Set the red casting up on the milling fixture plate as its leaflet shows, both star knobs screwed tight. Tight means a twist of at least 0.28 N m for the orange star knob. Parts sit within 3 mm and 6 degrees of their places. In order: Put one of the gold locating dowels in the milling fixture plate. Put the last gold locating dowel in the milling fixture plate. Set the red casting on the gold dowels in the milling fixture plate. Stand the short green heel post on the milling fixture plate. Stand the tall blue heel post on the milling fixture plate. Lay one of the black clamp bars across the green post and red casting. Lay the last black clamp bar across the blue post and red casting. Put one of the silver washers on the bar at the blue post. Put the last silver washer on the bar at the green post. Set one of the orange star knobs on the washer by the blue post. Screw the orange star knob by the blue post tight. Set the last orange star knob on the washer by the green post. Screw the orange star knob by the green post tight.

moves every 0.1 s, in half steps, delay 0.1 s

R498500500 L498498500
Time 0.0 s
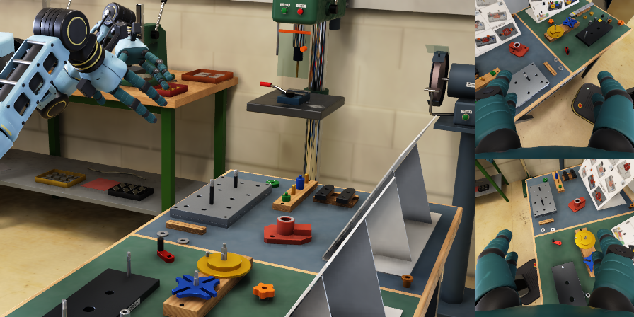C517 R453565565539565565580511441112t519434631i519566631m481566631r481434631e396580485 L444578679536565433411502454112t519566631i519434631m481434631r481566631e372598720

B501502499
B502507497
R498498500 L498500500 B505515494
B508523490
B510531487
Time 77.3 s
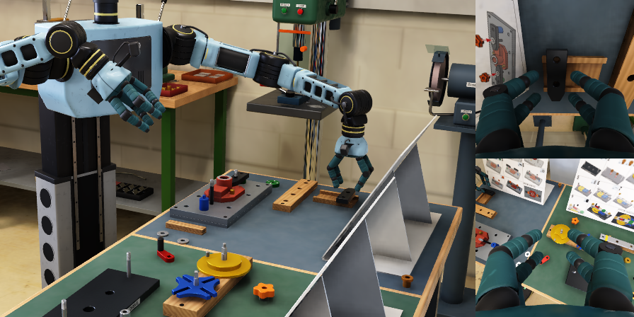C517 R461577584575567498497500400033t519475631i519525631m481525631r481474631e348566598 L581646692500600500409500541042t519529631i519471631m481471631r481529631e527579747

L496538504
L498528502t500495500i500505500m500505500r500495500
L498518502500502500500m500509500
Lt500495500m500504500r500495500
Lt500495500i500505500m500504500r500495500
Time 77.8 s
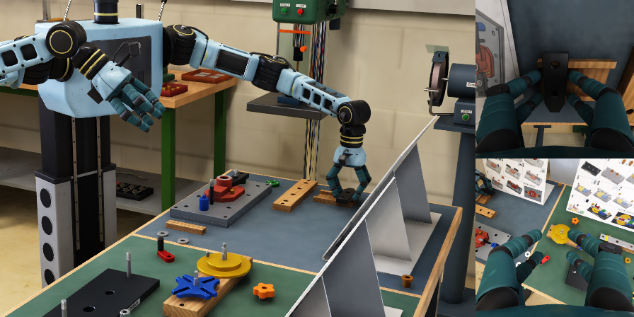C517 R461577584575567498497500400033t519475631i519525631m481525631r481474631e348566598 L581653693500600500409500541034t519525631i519474631m481476631r481525631e527582746

Lt500495500i500505500m500499500r500495500
Lt500499500
Lt500490497i500516495m500517495r500484495
Lt500479490i500533484m500533485r500468484
Lt500471485i500542474m500542475r500459474
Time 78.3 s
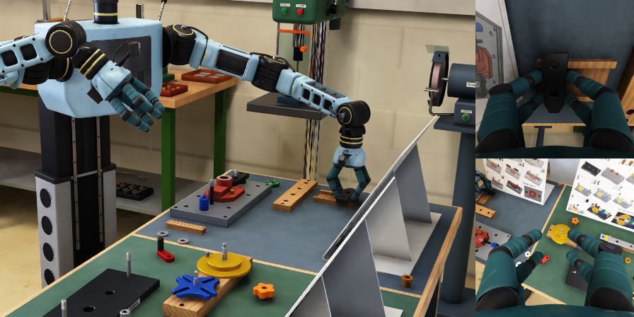C517 R461577584575567498497500400033t519475631i519525631m481525631r481474631e348566598 L580653693500600500409500541027t519521631i519478631m481478630r481521631e527582745

Lt500473486i500540476m500539477r500461476
Lt500474488m500539478r500462477
Lm500540477r500461477
Lt500474487i500541475m500540476r500461476
L498496502
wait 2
L494468496
L485442487
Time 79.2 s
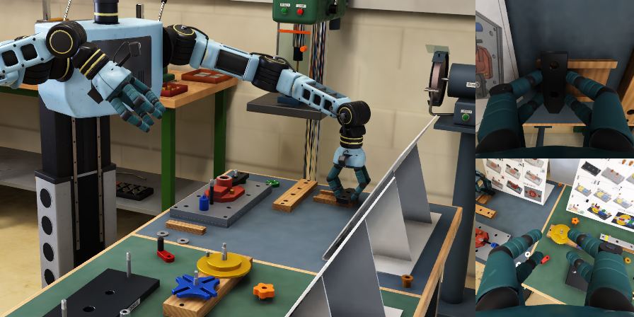C517 R461577584575567498497500400033t519475631i519525631m481525631r481474631e348566598 L581653693500600500409500541025t519520630i519479631m481479630r481520630e527582745

L458430458
L430434428
L407444403
L395454391
L392460388
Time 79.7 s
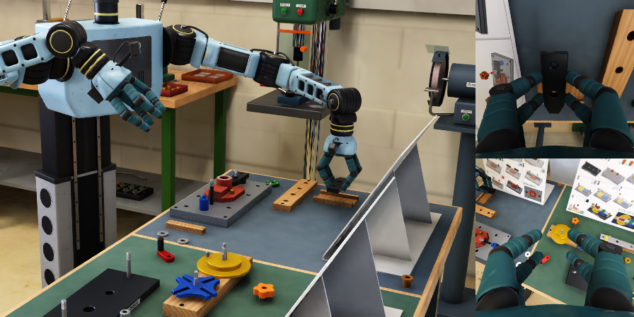C517 R461577584575567498497500400033t519475631i519525631m481525631r481474631e348566598 L570641682500600500409500541025t519520630i519479631m481479630r481520630e527579746

L387462390
L379464400500500500500
L370466411
L359470431
L350474448
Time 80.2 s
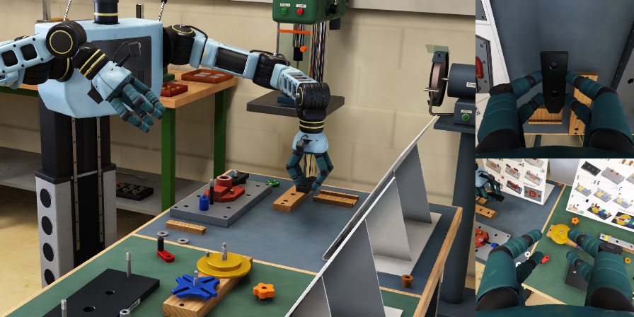C517 R461577584575567498497500400033t519475631i519525631m481525631r481474631e348566598 L547635661501600500409501541025t519520630i519479631m481479630r481520630e527578736

L345480472e497500482
L342486492
L341490514
L342494528
L344496540
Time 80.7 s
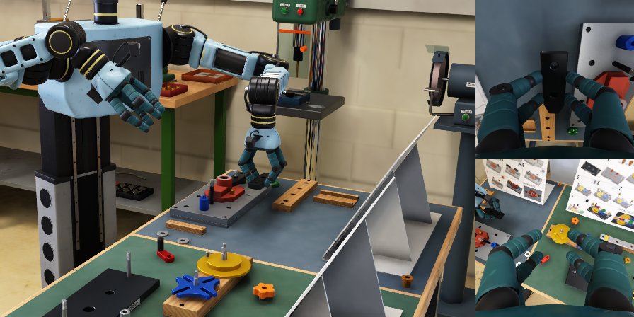C517 R461577584575567498497500400033t519475631i519525631m481525631r481474631e348566598 L517632656501600500409501541025t519520630i519479631m481479630r481520630e526579732

L348498544
L368498541
L394498533
L435500523
hold
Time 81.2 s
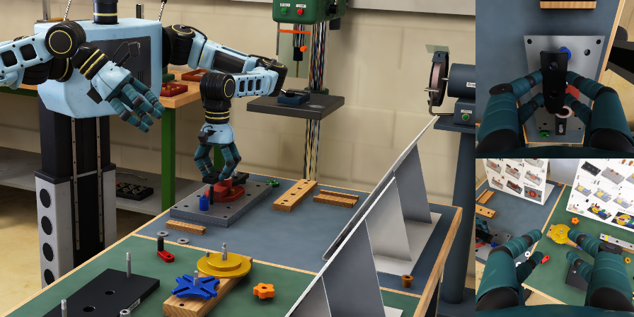C517 R461577584575567498497500400033t519475631i519525631m481525631r481474631e349566598 L491631663501600500409501541025t519520630i519479631m481479630r481520630e525582731

L488498507
L496498504
Lt500475488i500541474
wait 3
L502498504
hold
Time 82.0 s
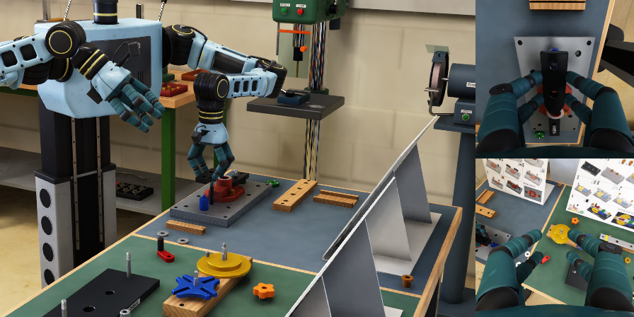C517 R461577584575567498497500400033t519475631i519525631m481525631r481474631e349566598 L488632664500600500409500541025t519520630i519479631m481479630r481520630e525583730

hold
L500498502
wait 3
L500502504
L500506506502500500500
L498512506
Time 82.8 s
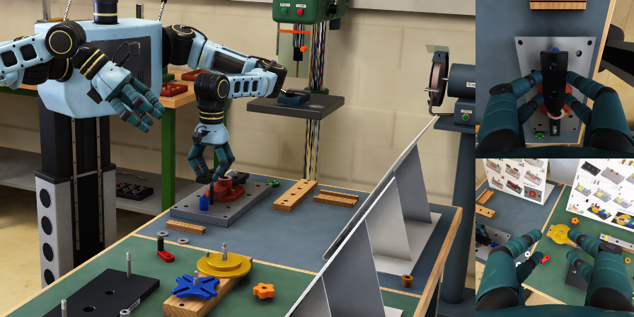C517 R461577584575567498497500400033t519475631i519525631m481525631r481474631e349566598 L488632664500600500409500541025t519520630i519479631m481479630r481520630e525583731

L498516504
L498522504
L500530504
L500538504
L500538502
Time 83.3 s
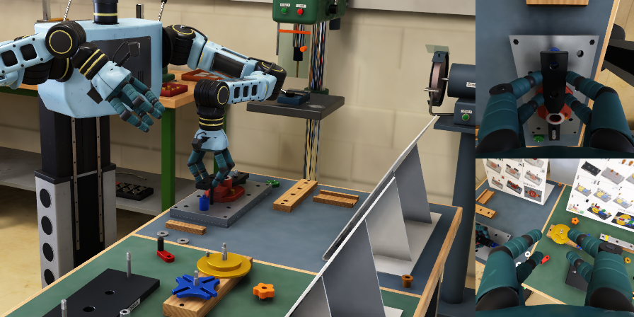C517 R461577584575567498497500400033t519475631i519525631m481525631r481474631e349566598 L488637664500600501409500541025t519520630i519479631m481479630r481520630e524584731

L500534502
L500526502
L498516502
hold
hold
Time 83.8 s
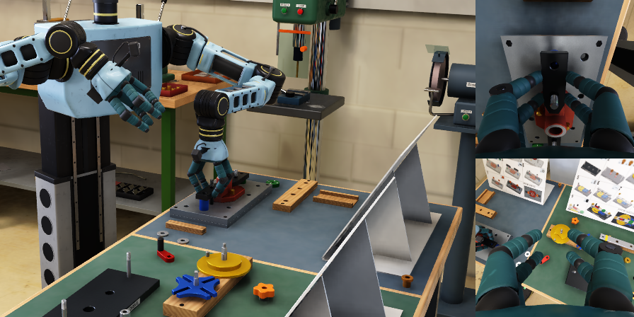C517 R461577584575567498497500400033t519475631i519525631m481525631r481474631e349566598 L488643664500600501409500541025t519520630i519479631m481479630r481520630e523587731

Li500542473m500541475
hold
hold
L500498502
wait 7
L500500502t500482493i500532484m500531485r500470485
Lt500495499i500510497m500510497r500491497
L498502502t500501500i500499500m500499500r500501500
Lt500503500i500496500m500497500r500503500
Lt500505500i500494500m500495500r500506500
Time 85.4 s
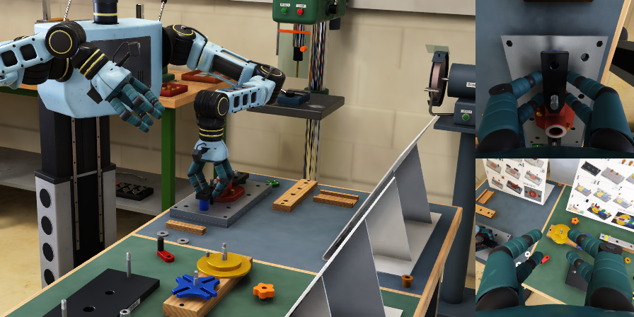C517 R461577584575567498497500400033t519475631i519525631m481525631r481474631e349566598 L488643664500600501409500541028t519521630i519478631m481478630r481522631e523587731

Lt500507500i500494500m500494500r500507500
Lm500494500
Li500498500m500497500
Lt500501500
Lt500500501
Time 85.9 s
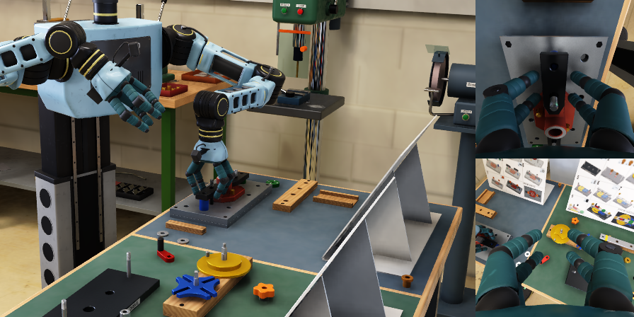C517 R461577584575567498497500400033t519475631i519525631m481525631r481474631e349566598 L488643664500600501409500541042t519529630i519471631m481471630r481529631e523587731

L502486502m500500501
L502462502
L500440502
L500426504
L500436504
L500456504
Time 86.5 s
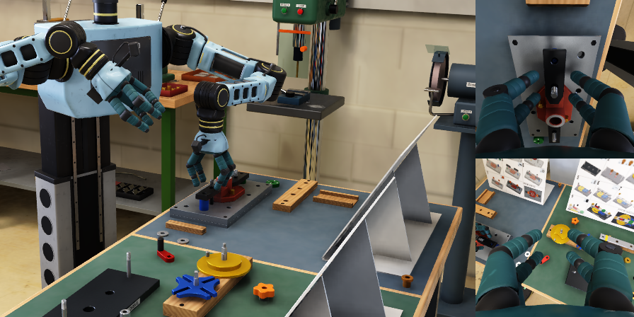C517 R461577584575567498497500400033t519475631i519525631m481525631r481474631e349566598 L488636664500600501409500541042t519529631i519471631m481471631r481529631e524584731

hold
hold
L500498502
hold
hold
Lt500506501i500494502m500495501r500505502
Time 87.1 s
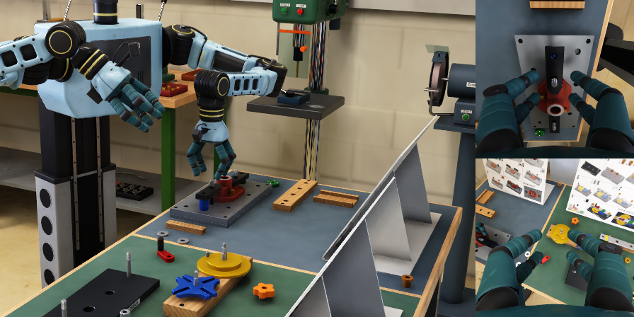C517 R461577584575567498497500400033t519475631i519525631m481525631r481474631e349566598 L488630664500600501409500541042t519529631i519471631m481471631r481529631e525582730

Lt500518502i500482503m500483502r500517503
Lt500526502i500470502m500471501r500529502
Lt500531499i500468499m500468499r500532499
Li500477497
hold
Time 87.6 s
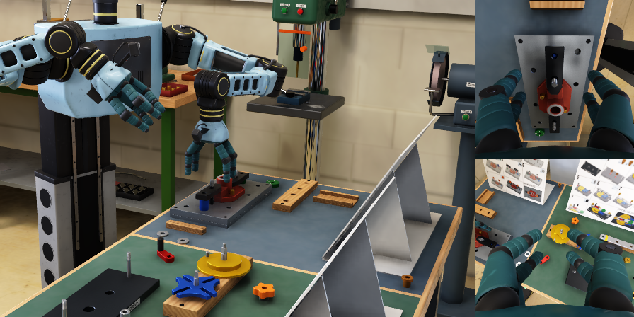C517 R461577584575567498497500400033t519475631i519525631m481525631r481474631e349566598 L488630664500600501409500541100t518559633i519442633m481443633r481557633e525582730

hold
hold
L495506480488502505500t500495500i500505500m500505500r500495500
L490514453477504513500t500488500i500512500m500511500r500489500
L482524421463506520500i500512500
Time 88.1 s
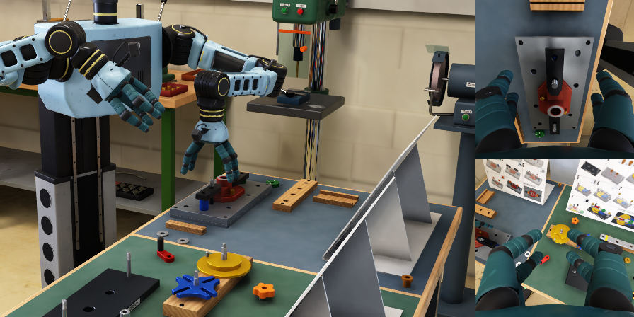C517 R461577584575567498497500400033t519475631i519525631m481525631r481474631e349566598 L488631663499600499409499542110t518563632i519437631m481437632r481563632e525582730

L473532399457508524500t500490499i500511499m500510499r500490499
L462540386461510522500t500490499i500511499m500509499r500490499
L450542381467510516500t500489497i500511496m500510499r500490499
L436546387473510513500t500488490i500512489m500511494r500489493
L421548396478510509500t500484484i500517483m500512488r500487487
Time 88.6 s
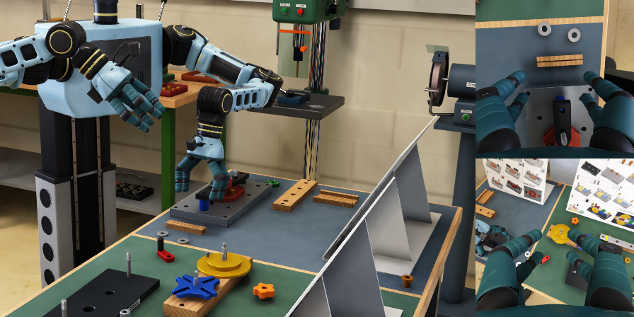C517 R461577584575567498497500400033t519475631i519525631m481525631r481474631e349566598 L481638642485596477412497547073t518545630i519455629m481452631r481547631e521588726

L406552409484510505500t500485484i500515484m500517482r500483482
L398550425492510500500t500488488i500512488m500514485r500486485
L403544445496508498500t500493492i500508492m500511488r500489489
L418534464498506496500t500498497i500503497m500507493r500496496
L447520481t500498498i500502497m500503497r500498497
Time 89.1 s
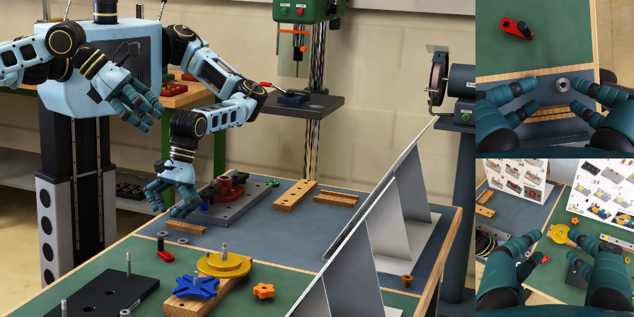C517 R461577584575567498497500400033t519475631i519525631m481525631r481474631e349566598 L463648625481594472415498553036t518526610i519474611m481472612r481527612e510594710

Li500502499m500502498r500498498
L490502499t500496498i500506497m500506498r500494497
Lt500499500i500501500m500501499r500498499
hold
hold
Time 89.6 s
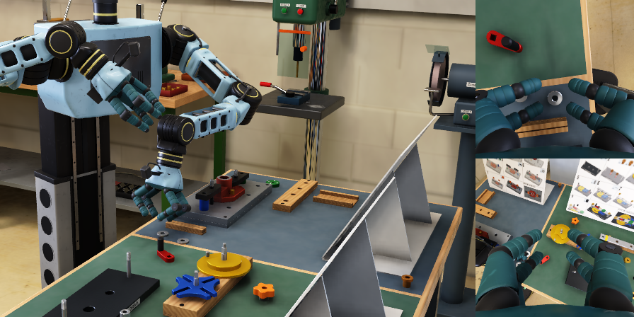C517 R461577584575567498497500400033t519475631i519525631m481525631r481474631e349566598 L459650623482594472416500554030t518523609i519477609m481477609r481523609e506595705

L500514506t500501500i500499500r500501500
L501528510498500500500
L501542510
L502546508
L502542506
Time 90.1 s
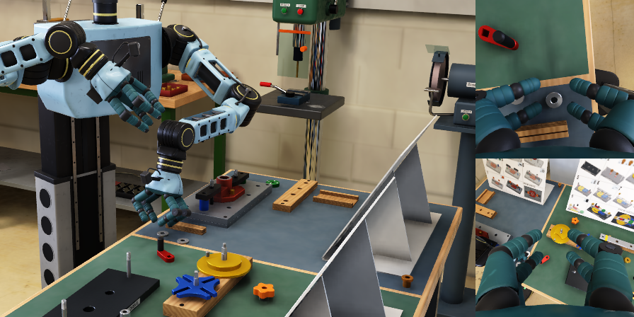C517 R461577584575567498497500400033t519475631i519525631m481525631r481474631e349566598 L459654624482594471416500554032t518524609i519476609m481476609r481524609e506597706

L500534504
L500520502
hold
hold
hold
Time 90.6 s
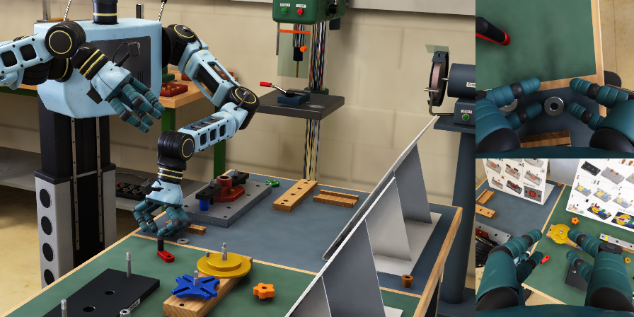C517 R461577584575567498497500400033t519475631i519525631m481525631r481474631e349566598 L459659624482594471416500554032t518524609i519476609m481476609r481524609e505599707

L500502504t500494500i500506500m500506500r500494500
Lt500495499i500504499m500504499r500496499
Lt500493496i500510494m500511494r500489494
Lt500488492i500518488m500518488r500482488
Lt500486489i500522483m500522483r500478483
L500500502t500489492i500515489m500518487r500482487
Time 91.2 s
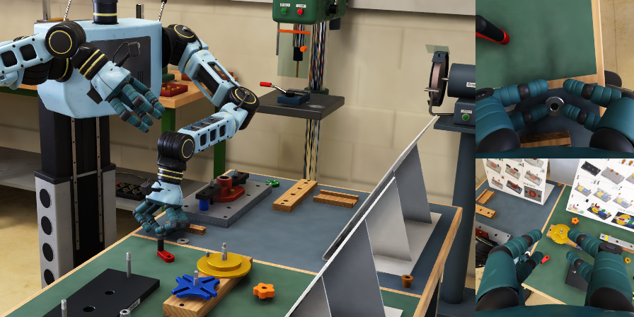C517 R461577584575567498497500400033t519475631i519525631m481525631r481474631e349566598 L459660624482594471416500554009t518515606i519489603m481483606r481516606e505599707

Li500507496m500518486r500482486
Lt500497496i500500501m500517488r500483487
Lt500499497i500497503m500514490r500485490
Lt500501498i500496504m500512492r500487492
Lt500502499i500495504m500511493r500489493
Lm500510494r500490494
Li500498500r500489493
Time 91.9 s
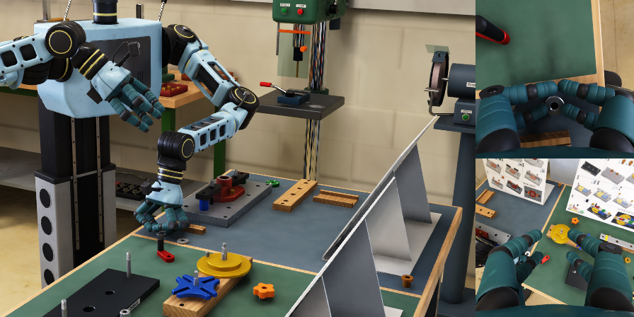C517 R461577584575567498497500400033t519475631i519525631m481525631r481474631e349566598 L459660624482594471416500554001t519511605i519494602m481483607r481516607e505599707

Lt500497497i500502498m500513491r500487491
L500486504t500496496i500505496m500515490r500485489
L502458504498500502500t500495495i500505496m500516488r500484488
L509422512494500504500t500497496i500503498m500515489
L521388529490500507500t500499497i500499501m500514490r500486490e546474536
L535376552490502509500t500501499i500497503m500512492r500488492
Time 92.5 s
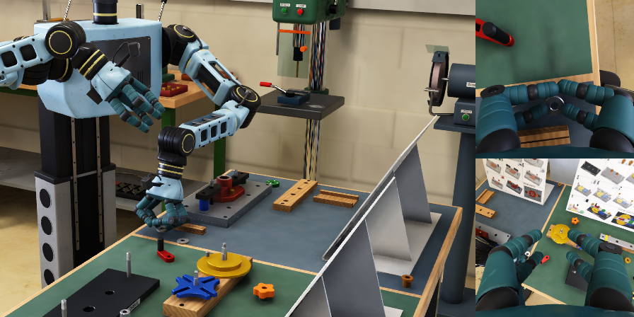C517 R461577584575567498497500400033t519475631i519525631m481525631r481474631e349566598 L459655624481594470416500554000t519510605i519496600m481483607r481516607e507597708

L552380575492502508500t500501499i500496504m500511493r500489493
L567404594t500501499i500496503m500510493r500490494
L580436610i500498501
L588468623502500500500t500499498i500500499m500512492r500489493
L592492629506500496500t500498497i500502497m500513491r500488491
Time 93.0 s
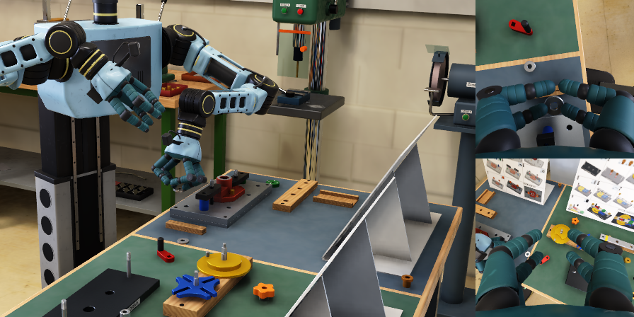C517 R461577584575566498497500400033t519475631i519525631m481525631r481474631e349566598 L469634638477591465416500554003t519512606i519492603m481483608r481516607e519591724

L584508620510500493500t500497497i500503497m500514490r500487490
L571514602512500491500r500486490
L550514571512500493500t500498497i500501500r500487490
L528510541i500500501m500513491r500487491
Lt500500498i500498502m500512491r500488491
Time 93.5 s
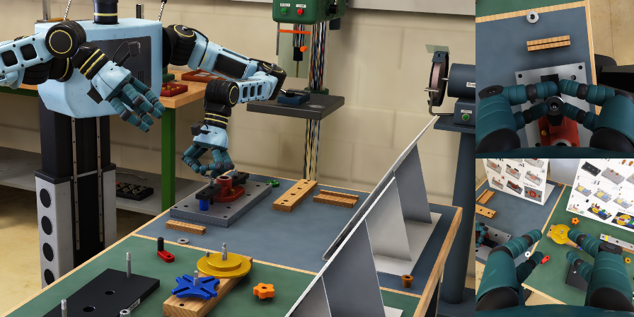C517 R461577584575567498497500400033t519475631i519525631m481525631r481474631e349566598 L484634659481593469416501554000t519510605i519495601m481483608r481516607e525586747

Lm500512492r500489492
Lm500511492
Lt500500498
L500500502t500499498m500512492r500488492
L500504502i500501499m500513491r500488491
L500508502t500497497i500502498m500513490r500487490
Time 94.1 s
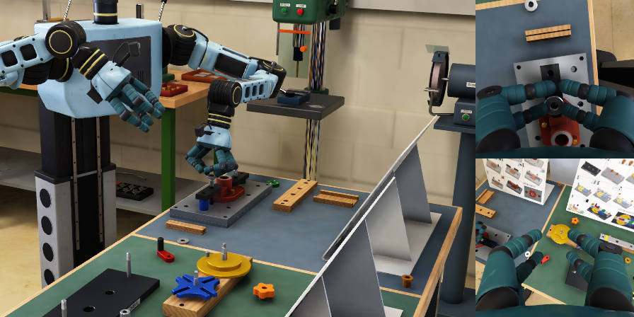C517 R461577584575567498497500400033t519475631i519525631m481525631r481474631e349566598 L486635661482594471416500554002t519512606i519493602m481483608r481516607e525586748

L500514502m500514490
L500516504t500498497i500501499
Lt500499498i500500501m500513491r500488491
Lt500500499i500498502m500512492r500488492
Lm500511492r500489492
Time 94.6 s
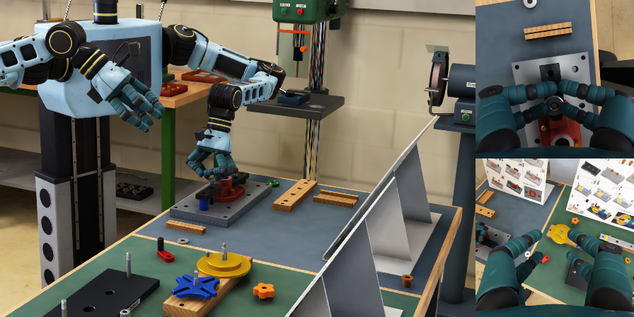C517 R461577584575567498497500400033t519475631i519525631m481525631r481474631e349566598 L486638662482594471416500554000t519511605i519495601m481483608r481516607e525587748

hold
Lt500500499m500511493r500490493
hold
L500506502
L500518502t500500498i500500499m500511492r500489492
L500528502t500499498i500501499m500512492
L500528502m500512491r500488491
L500520502t500498497i500502499m500513490r500487490
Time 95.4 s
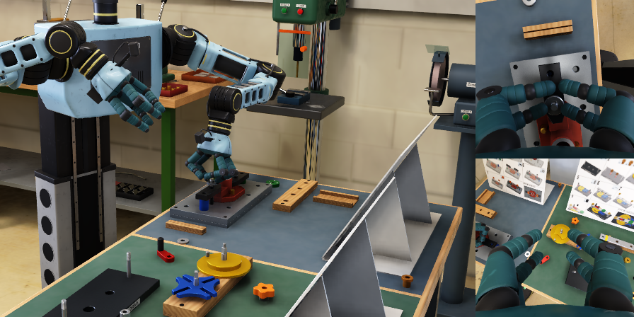C517 R461577584575567498497500400033t519475631i519525631m481525631r481474631e349566598 L486640662482594471416500554003t519512606i519493602m481483608r481516607e525588749

Lt500498497
hold
Li500499500m500513491r500487491
Lm500512491r500488491
Lt500499498i500499501m500512492
L500500502i500499501r500488492
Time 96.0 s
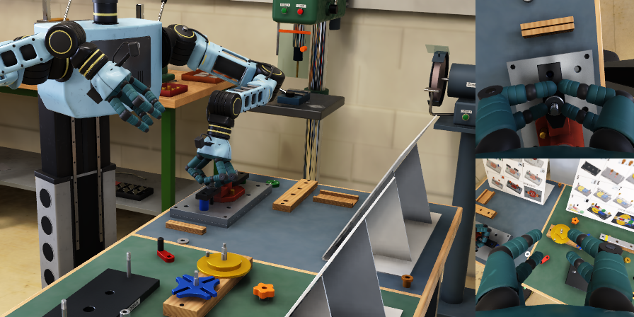C517 R461577584575567498497500400033t519475631i519525631m481525631r481474631e349566598 L486642662482594471416500554002t519511606i519493602m481483607r481516608e524589749

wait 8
Lt500501499i500499501m500510493r500490493
L498502502t500505501i500493504m500503497r500497497
Lt500510503i500486506m500496501r500504501
Lt500510503i500485506m500494502r500506502
L500502502m500493503r500508503
Lr500505502
Lm500498500r500502500
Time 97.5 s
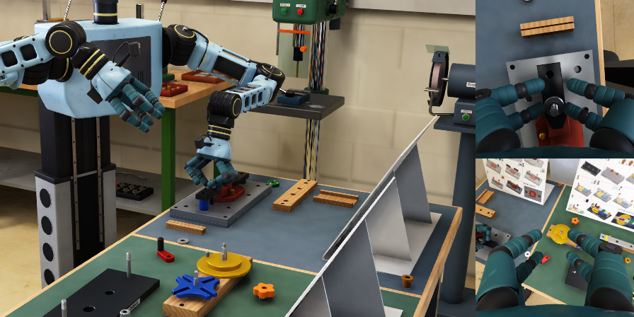C517 R461577584575567498497500400033t519475631i519525631m481525631r481474631e349566598 L486643661482594471416500554026t519522609i519480609m481479609r481520609e524589749

hold
hold
L500470504
L504440504498496500500
L528408507490486499500
L553392513484474499500
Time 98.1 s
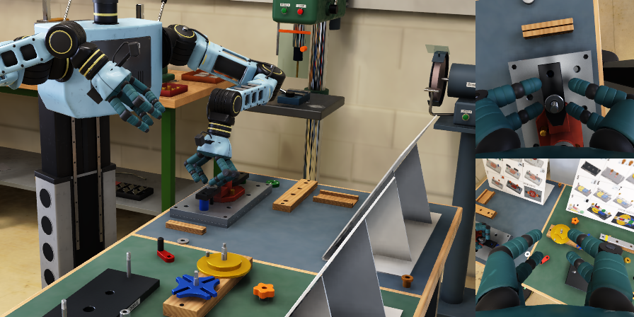C517 R461577584575567498497500400033t519475631i519525631m481525631r481474631e349566598 L486639662482594471416500554029t519523609i519477609m481477609r481522609e525587749

L581384518478466499500
L597384521476462499500
L605386521476462501500
L607388521474462503500
L607388521474464505500
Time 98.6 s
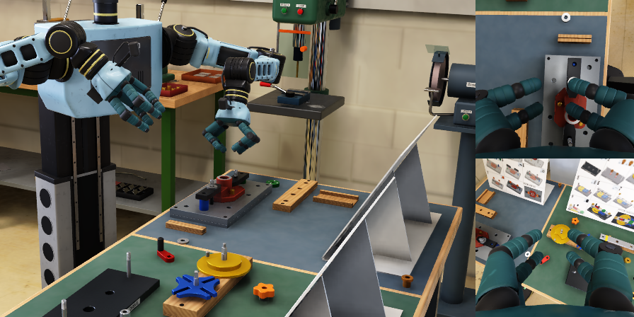C517 R461577584575566498497500400033t519475631i519525631m481525631r481474631e349566598 L501618664490589456406507534029t519523609i519477609m481477609r481522609e526578762

L607388521472464507500
L607388521472464507500
L609390522470464508500
L609390522470466508500
L605392519469468510500
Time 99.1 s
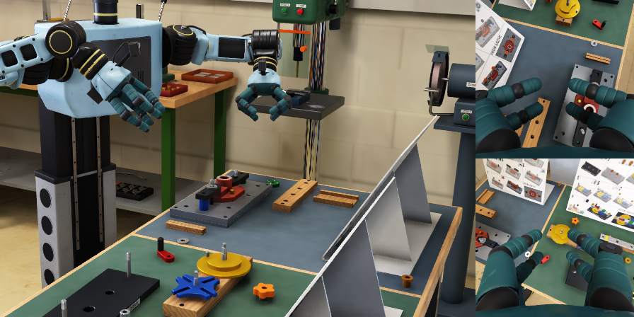C517 R461577584575567498497500400033t519475631i519525631m481525631r481474631e349566598 L523596668500579439401506509029t519523609i519477609m481477609r481522609e522569776

L591406517474472509500
L571424514478478507500
L544452510
L522474507492492502500
hold
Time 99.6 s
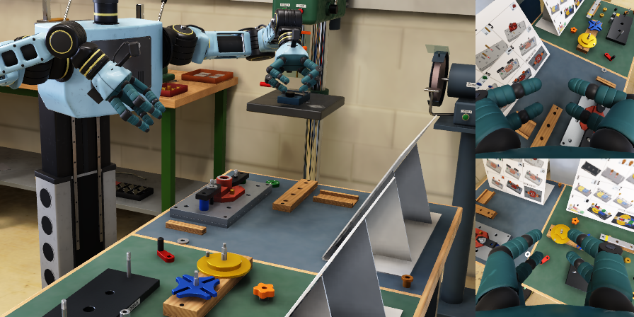C517 R461577584575567498497500400033t519475631i519525631m481525631r481474631e349566598 L540578670507568427400500491029t519523609i519477609m481477609r481522609e519565781

hold
hold
hold
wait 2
B500498506
B500496518
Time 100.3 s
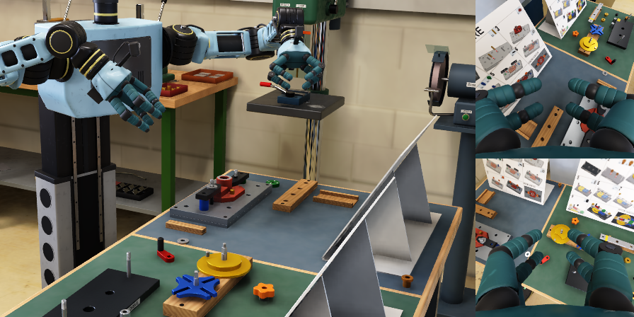C517 R461577584575567498497500400033t519475631i519525631m481525631r481474631e349566598 L541577671508567426401500489029t519523609i519477609m481477609r481522609e519565782

B500492531
B500489543
B500486554
B500484564
B501481572
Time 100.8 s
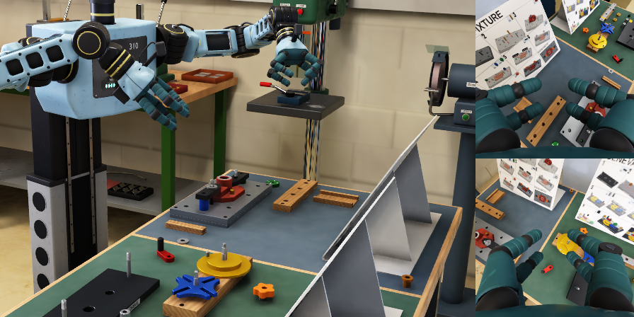C517 R475577589574567508511500401033t519475631i519525631m481525631r481474631e360566588 L542577686518567428403500475029t519523609i519477609m481477609r481522609e507565791

B501480577
B501479581
B501479582
B501479581
B501481577
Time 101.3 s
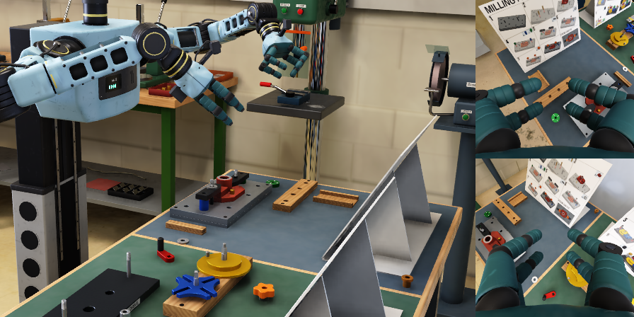C517 R501577604569567528538500408033t519475631i519525631m481525631r481474631e390566572 L539577716538567436414500449029t519523609i519477609m481477609r481522609e477565807

B501482571
B500484563
B500486554
B500489543
B500492531
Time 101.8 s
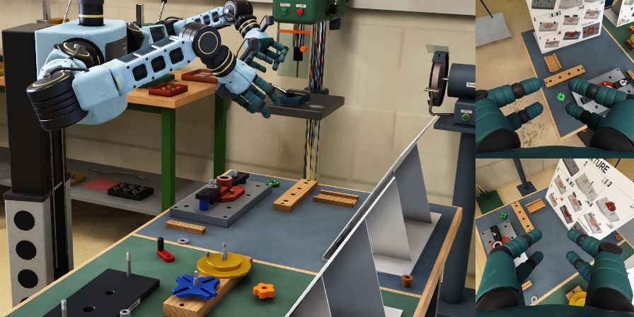C517 R519577622561567543558500419033t519475631i519525631m481525631r481474631e419566565 L530577739551567446428500431029t519523609i519477609m481477609r481522609e447565814

B500496518
hold
hold
hold
hold
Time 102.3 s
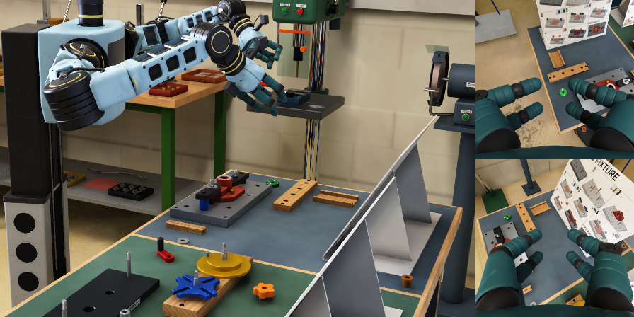C517 R522577626559567546562500422033t519475631i519525631m481525631r481474631e427566565 L527577744554567449431500428029t519523609i519477609m481477609r481522609e439565815

hold
Rt500498501i500502501m500501501r500499501
Rt500489503i500511503m500510503r500490503
Rt500475503i500525503m500525503r500475503
Rt500465500i500535500m500535500r500465500
Rt500472498i500532497m500532497r500468497
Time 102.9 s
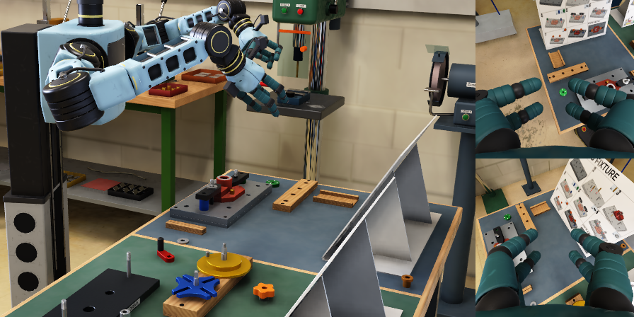C517 R522577626559567546562500421053t519465634i519534634m481534634r481466634e427566565 L527577744554567449431500428029t519523609i519477609m481477609r481522609e439565815

Rt500481496
Rt500492498
Rt500496499
Rm500502500r500498500
R490510499498498502500t500511500i500489500m500489500r500511500
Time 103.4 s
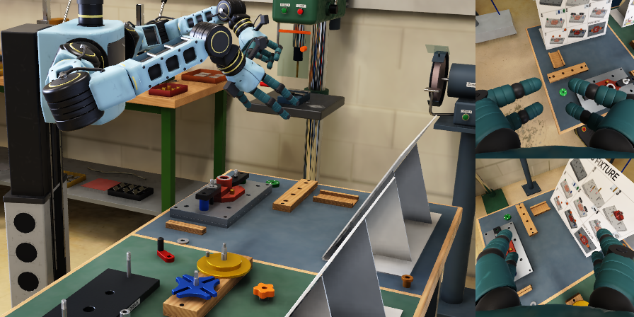C517 R522577626559567546562500421112t519434631i519565631m481565631r481435631e427566565 L527577744554567449431500428029t519523609i519477609m481477609r481522609e439565815

R478532499492494504500t500512500i500488500m500488500r500513500
R460560498486490507500t500511500i500489500m500489500
R442590497479486511500t500511499i500490499m500490499r500511499
R428610496477482515500t500511498i500489499m500489499r500511497
R420622494475480515500t500512494i500489495m500489495r500512493
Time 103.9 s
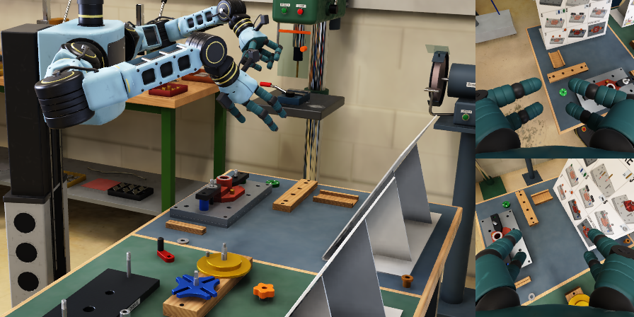C517 R516587626554572544566496425085t519450631i519551631m481551631r481449631e423565564 L527577744554567449431500428029t519523609i519477609m481477609r481522609e439565815

R418626494475478517500t500515485i500488488m500488488r500515486
R418628496475476517500t500516483i500483482m500483482r500517483
R418628496477476517500t500513486i500485485m500485485r500514486
R418628496477476517500t500509491i500488488m500489488r500510490
R418626496477476519500t500503497i500493493m500493493r500503496
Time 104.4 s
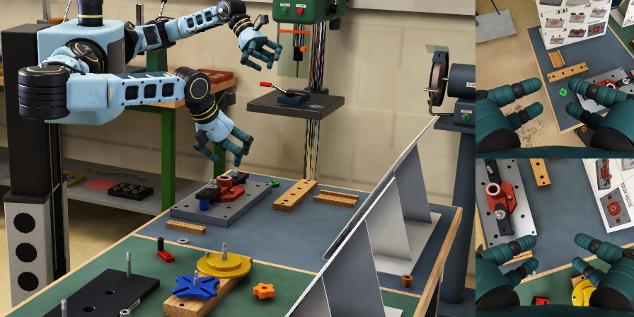C517 R500613625540584538577492437041t519472613i519530615m481530615r481471614e414562563 L527577744554567449431500428029t519523609i519477609m481477609r481522609e439565815

R418626496477474521500t500502498i500498497m500498497r500502498
R418626496475474523500t500501499i500498498m500498498r500502498
R420626496473474527500t500502498i500497499m500497499r500504498
R424618496473476527500t500501499i500499499m500499499r500501499
R436598497475480525500t500503499i500495498m500495498r500504498
